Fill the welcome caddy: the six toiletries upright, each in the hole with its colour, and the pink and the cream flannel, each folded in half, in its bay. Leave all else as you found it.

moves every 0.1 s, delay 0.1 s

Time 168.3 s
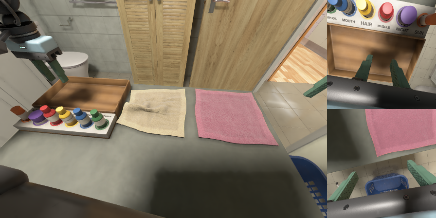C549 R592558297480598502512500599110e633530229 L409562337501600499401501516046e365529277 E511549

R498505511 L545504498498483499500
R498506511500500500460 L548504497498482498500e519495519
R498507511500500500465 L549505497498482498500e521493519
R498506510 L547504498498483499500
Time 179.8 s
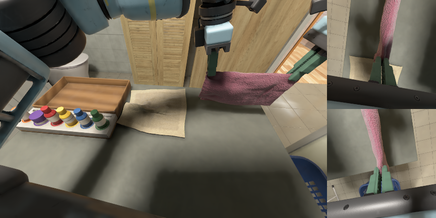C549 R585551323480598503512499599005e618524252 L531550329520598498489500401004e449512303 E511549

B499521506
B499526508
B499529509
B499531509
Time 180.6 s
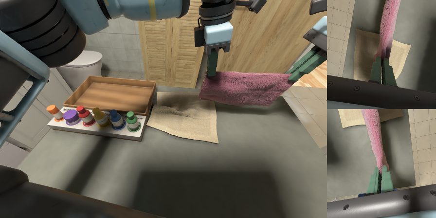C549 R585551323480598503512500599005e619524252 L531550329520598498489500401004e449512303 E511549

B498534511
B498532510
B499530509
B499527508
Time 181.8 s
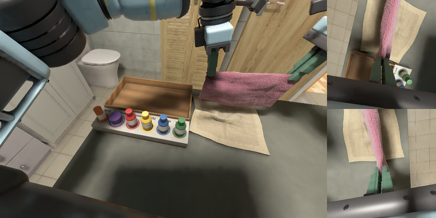C549 R585551323480598502512500599005e619524252 L531550329521598498489500401004e450512303 E511549

hold
hold
R500500500
hold
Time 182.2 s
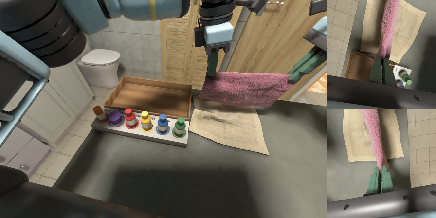C549 R585551323480598502512500599005e619524252 L531550329521598498489500401004e450512303 E511549

hold
R498500500 L498500500
R489500499 L489500500
R477500499500501500500 L477500500500501500500
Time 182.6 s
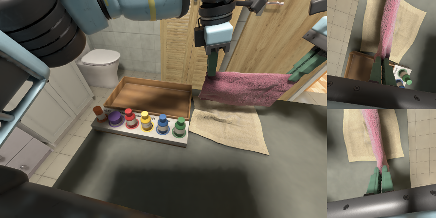C549 R585551323480598502512500599005e618524252 L531550329520598498489500401004e449512303 E511549

R464499499 L464499501
R455499498500501500500 L456499501500501500500
R452499498 L453499501499502500500
R450499497499501500500e483493515 L451499501499502501500
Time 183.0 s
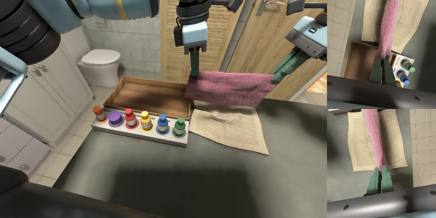C549 R571551322481598503513500599005e615524256 L517550329521598498488501401004e434513305 E511549

R450499497499502500500 L451500501500502501500
R450499498 L451499501e455501493
R450499498500501501500 L451499501499502500500
R451500498500502501500 L451499501
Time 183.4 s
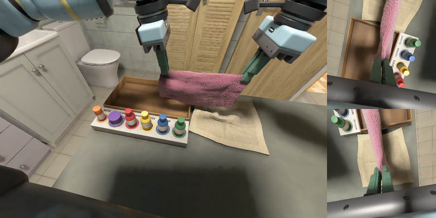C549 R548551321481598503515500599005e607521264 L495549330520598497485501401004e414514304 E511549

R451500498 L451500501500501501500
R451499497500501500500 L451499501500502501500
R451499497500502500500e469492515 L451499501
R452500498e468490513 L453501501500502500500
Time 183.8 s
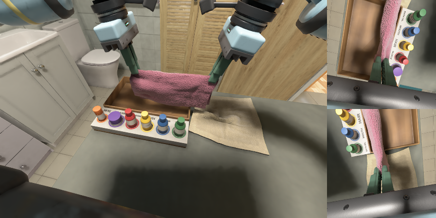C549 R526551320481598503518500598005e594519272 L473549330520598496482500402004e396517299 E511549

R458505498500501500500e471497512 L458505501
R466512499500501500500e477503510 L467512501500501501500
R481521501 L482521502
R494528504 L494527504
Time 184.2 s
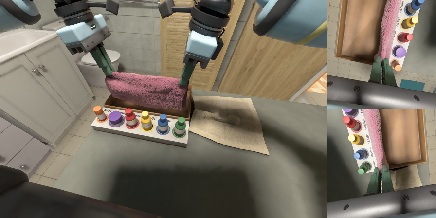C549 R508553319481598504520500598005e582518277 L455552331520598496480500402004e383521292 E511549

R502529510 L501529510
R504527517 L504528516e504509505
R504525522 L505525521e509507508
R505523524 L505523524e512508510
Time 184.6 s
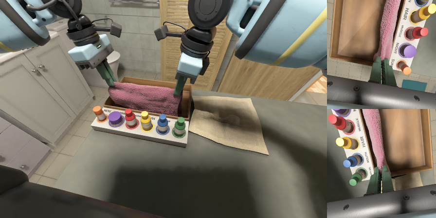C549 R507566324481598504520500598005e581525279 L454564335519598496480500402004e382526293 E511549

R506522525 L505523525e513507510
R505522525 L506522525
R505523525501501500500 L505522526501500499500
R505522526502501500500 L505522526502500499500
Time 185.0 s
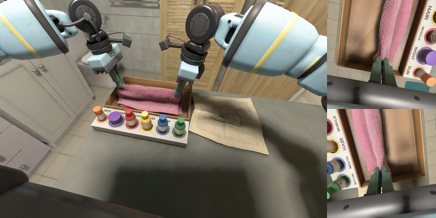C549 R509576334481598503519501598005e577530281 L456574346519598496480499402004e388530298 E511549

R505522526505500500500 L505522525505500499500
R505521525507500499500 L505521524507500499500
R504517519507500498500 L504516519508500499500
R503511514507500498500e501501499 L503512513507500499500
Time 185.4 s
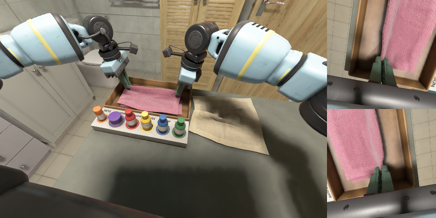C549 R511586346481598509520494598005e573536283 L458584357521598501480506402004e393534301 E511549

R502505507 L502506507504500499500
R501501502
hold
hold
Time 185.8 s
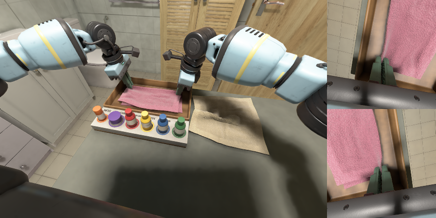C549 R512588349483597515520488597005e572536283 L459587361522597508480512403004e394536301 E511549

R500501500501501500520 L500501500500500500520
hold
R500500500500500500500
hold
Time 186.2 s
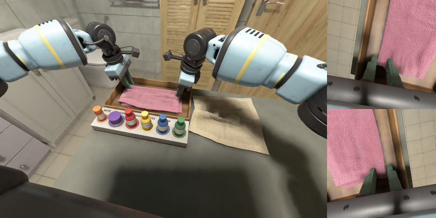C549 R512588349483597516520487597025e573536283 L459587361522597508480512403025e394536301 E511549

hold
R500500500
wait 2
R500487500 L500487500
R501474499 L501474499
R508463496 L509464496
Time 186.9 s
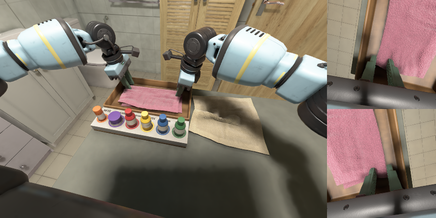C549 R512586349483597516520488597025e573535282 L459585361522597507480512403024e394535301 E511549

R518461491499500500522 L518462492499501500522e511479504
R532473485498500501500 L533474486498501500500
R543489480498501501500e543494485 L545489481498501501500
R548500478497501501500e546500481 L549500479497501501500
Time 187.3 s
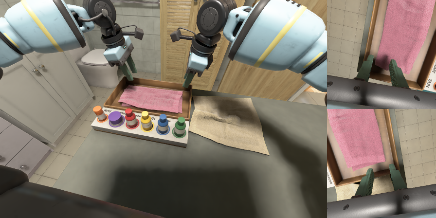C549 R520572346483597515520489597043e581529280 L467571357522597506479511403044e399528303 E511549

R549501477497501500500e544503479 L550502478
R548502477497501500500e541504477 L550502478498501500500
R548503477497501501500e538505476 L549503478497501501500
R548501478497500501500e536503473 L550501479497501500500
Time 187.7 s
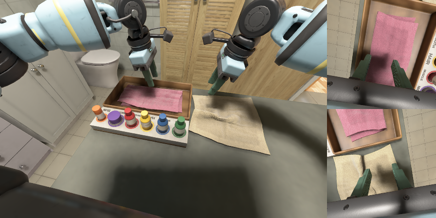C549 R541571335482598511522493597047e600528270 L489570347521598503478507403046e412526307 E511549

R548504477497500500500e533503472 L550503479497501500500
R548503478497501500500 L550502479498501500500
R547504478497501501500 L549504479498501501500
R543509480498501501500 L544510481498501501500
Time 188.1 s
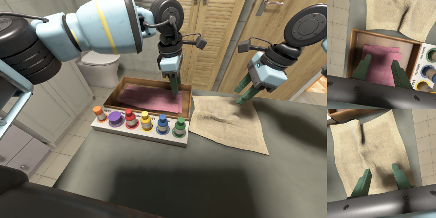C549 R563573325481598508523497597047e615531258 L511572338520598498476503403046e430526309 E511549

R536515484498501500500 L537516484498501500500
R522519490 L522519490
R509519496 L510518496
R502511499 L502511499
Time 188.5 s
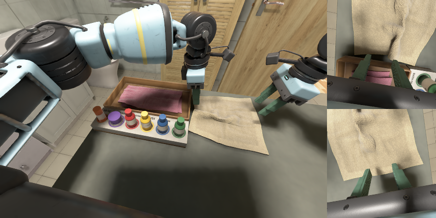C549 R578579318480598505524500597047e624535247 L527578331519598495475500403046e444529308 E511549

R500503500
R500500500
hold
L500500499
L502501490
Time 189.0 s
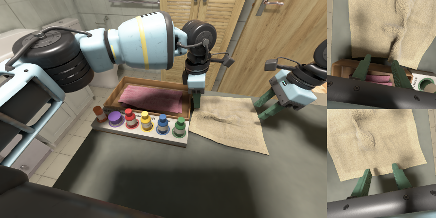C549 R578582318481598505524500597047e624537247 L528581331520598496475501403046e444530308 E511549

L504503482499499500500
L504508482
L503513487
L502516493
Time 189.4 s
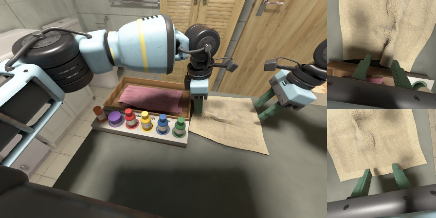C549 R578582318481598505524500597047e624537247 L529583325520598495476500403046e444531309 E511549

L500518498
L500517500
L500514500
L500508500
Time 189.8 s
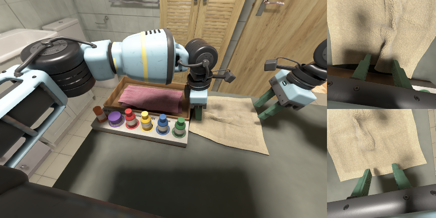C549 R578582318481598505524500597047e624537247 L530590323520598495476500403046e444535309 E511549

Le501498500
Re500497500 L500503500500500501500
hold
hold
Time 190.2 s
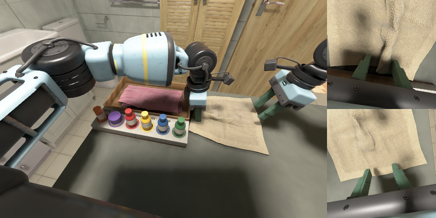C549 R578582318481598505524500597047e624536247 L530591323519598495476500403046e444534309 E511549

L500500500
hold
hold
hold
L500500500
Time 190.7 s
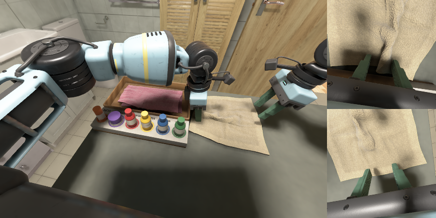C549 R578581318481598505524500597047e624535247 L530591323519598495476500403046e444534309 E511549

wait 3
L500500500500500500540
L500502500500500500540
L500503500500500500540
L500504500500500500540
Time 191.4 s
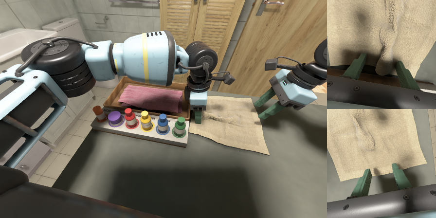C549 R578581318481598505524500597047e624535247 L530591323519598495476500403073e444534309 E511549

L500504501500500500527
L500503501
hold
hold
L500497501
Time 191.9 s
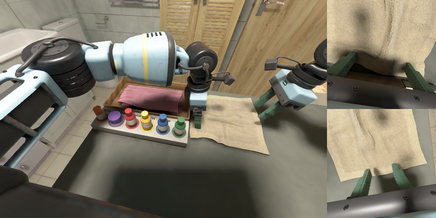C549 R578581318481598505524500597047e624535247 L530591323519598495476500403107e444534309 E511549

L500491501500500500490
L500487503500500500490
L499486505500500500460
L499490506500500500460
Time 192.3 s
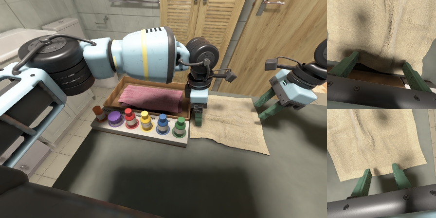C549 R578581318481598505524500597047e624535246 L530588323519598495476500403098e444532309 E511549

L500494506499500500460
L500498504499500500469
hold
L500500500
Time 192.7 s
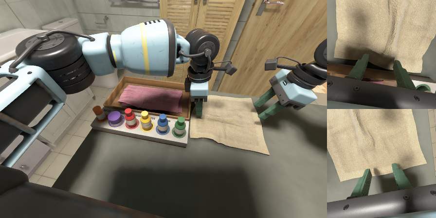C549 R578581318481598505524500597047e624535246 L529585326519598495476499403048e444531308 E511549

hold
R501502500 L500500500
R503509498500498500500 L499503501501498500500
R505517497499496500500 L498506502501496500500
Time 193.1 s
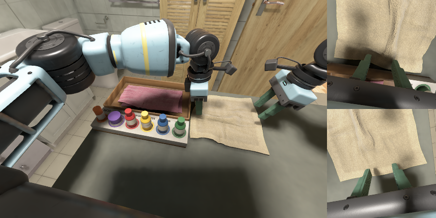C549 R579582318481598505524500597047e624536246 L529585326519598495476500403046e444531308 E511549

R504521498499496500500 L498510501500496500500
R503521499500497500500 L498513501500497500500
R502518499 L499514501
R500514500 L500513500
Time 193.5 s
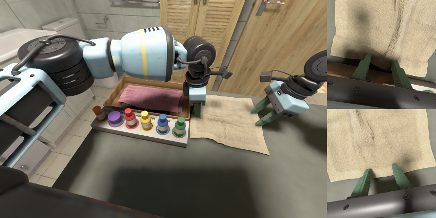C549 R580591317481598503519501598047e625539246 L528590326519598497481500402046e443533309 E511549

R500508500 L500508500
R500506500500500500497 L500505500
R500506500499500500509
hold
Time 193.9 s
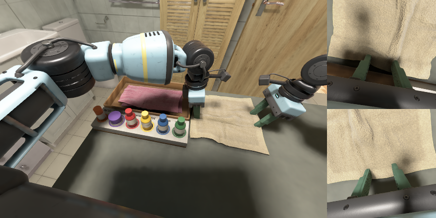C549 R581593317481598504519500598046e625541246 L529591327520598497482501402046e443535309 E511549

hold
R500506500500500500500
hold
hold
R500506500499500500490 L500505500500500500490
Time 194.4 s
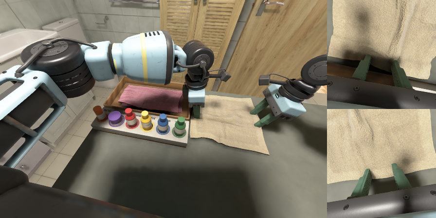C549 R581593317481598504519500598046e625541246 L529591327520598497482501402046e443535309 E511549

R500506500499500500490 L500505500500500500490
R500506500500500500490 L500505500500500500490
R500506500500500500490 L500505501500500501490
R500506501499500500490 L500505501500500501490
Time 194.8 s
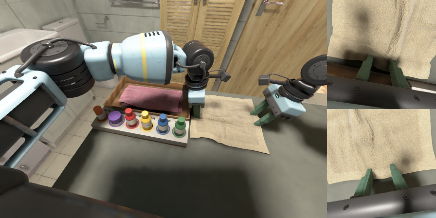C549 R580593317481598504519500598038e626541246 L529591327520598497481501402036e443535309 E511549

R500506501499500500490 L500505502500500500490
R500506501500500500490 L500505502500500500490
R500506501500500500490 L500505502500500500490
R500506500499500500490 L500505501500500500490
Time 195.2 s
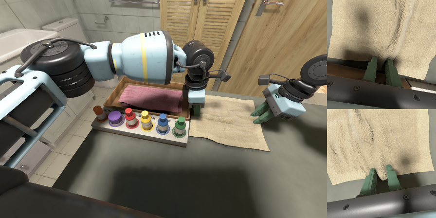C549 R580592317481598504519500598022e625541246 L529591327520598497481501402019e443535309 E511549

R500506500499500500490 L500505501500500500494
R500506500499500500493 L500505501500500500495
R500506500499500500493
hold
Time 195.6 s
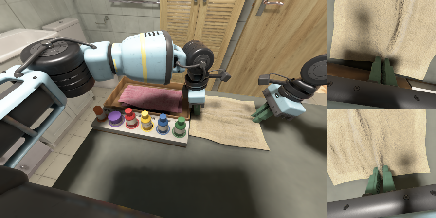C549 R580592317481598504519500598008e625541246 L529591327520598497481501402006e443535309 E511549

hold
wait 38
R500496499 L500495501
R500485499 L500484501
R499472500e499486501 L501472500500500500490
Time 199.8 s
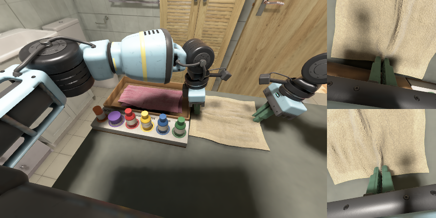C549 R580591317481598503519500598006e625540245 L528589327520598497481501402006e443534309 E511549

R499463500e499481500 L500464499
R500459500 L501460499
R500460500 L501460500
R499460500 L501460500
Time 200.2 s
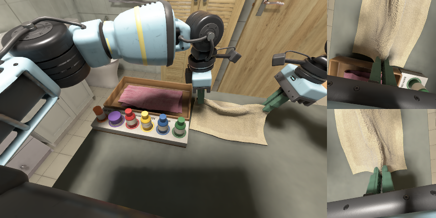C549 R580575317481598503519500598006e625534246 L529574326520598497482501402005e444527308 E511549

R499460500 L501460500
R499462500 L501462500
R500467500 L500467500
R499474500 L500474500
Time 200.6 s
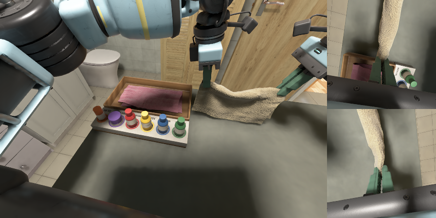C549 R580558317481598503519500598006e622527248 L529557326520598497481501402005e446519306 E511549

R499482500 L500482500
R500491500 L501491500
hold
L500501500
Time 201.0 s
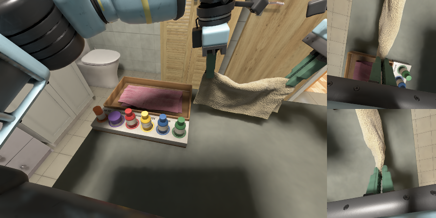C549 R580551317481598503519501598006e621524249 L529550326520598497482501402005e447514304 E511549

hold
hold
R490500506501500500500e495495505 L490500506501500500500
R478500513502500500500 L478500513502500500500e481498503
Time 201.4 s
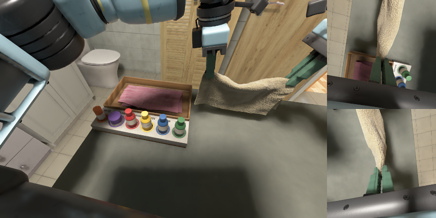C549 R579551317481598503519500598006e621524249 L529550326520598497481501402005e447514304 E511549

R467500519504500499500 L467500520503500499500e469497503
R460500522504500499500 L460499524504500499500e465501504
R457500524504500499500 L457500526504501499500e464502503
R456500526505500499500 L457500526504501500500e464502500
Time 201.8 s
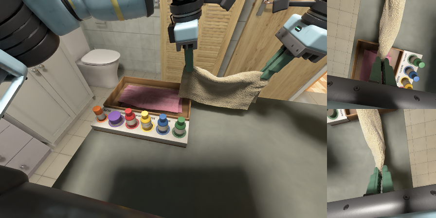C549 R564551326482598508519495598006e614521257 L514550335521598502481506402005e435514306 E511549

R456499525505500500500 L456499526504500500500
R456499525505501500500 L456500526504500499500
R456500525505501499500 L456500526505500499500
R456500525505500499500 L456500527505500500500
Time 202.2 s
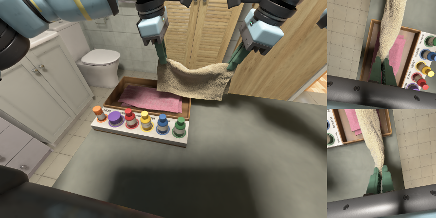C549 R544551337483597516519488597006e600519268 L494550347522597508481512403005e419516306 E511549

R456499525505500499500 L457499527505501500500
R456499525505500499500e458493516 L457499527505500499500
R457499525505500500500 L457500526504500499500
R458501524504501500500 L458502525504500499500
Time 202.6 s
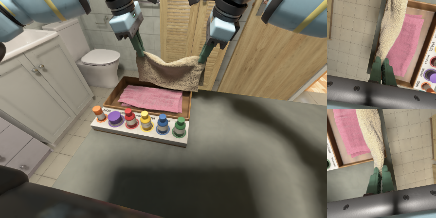C549 R525550348485596522519481596006e582517276 L475549359523596515481519404005e407518304 E511549

R467509519504501499500 L467508519504500499500
R478517512 L478517512e485508496
R489524500500500501500 L489524500499500501500e489507497
R495528489497500501500 L495528489497500501500
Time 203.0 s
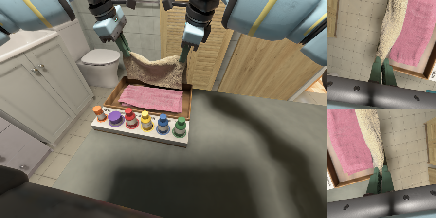C549 R512555355485595526519477595006e567518281 L462554366524595518480523405005e399522301 E511549

R497527481494500501500 L496527481495500501500
R495525475493500502500e514510500 L494525475493500501500
R495524473492500502500e513509499 L494525473492500502500
R495524473492500502500 L495524473491500502500
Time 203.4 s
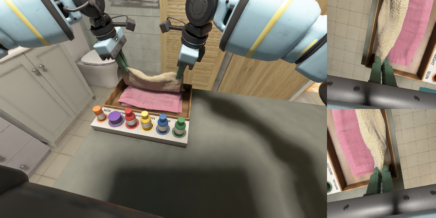C549 R510568346483597518520486597006e572525281 L459566357522597510480514403005e393526300 E511549

R495525473492500501500 L495525472491500502500
R494523474493500501500 L495522473493500501500
R495522474494500501500 L494522474494500501500
R495521475496500501500 L495521475496500501500
